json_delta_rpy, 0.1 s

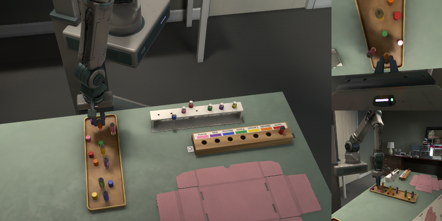R 144 -380 49, 0 0 -100, -86 -50 0, 14. Base. Camera 659 -1085 1091, -24 61 -76, 93 37 0

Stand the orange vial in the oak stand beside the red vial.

{"arm": {"position": {"x": 2.8, "y": 1.0, "z": 15.7}, "grip": 0.08}}
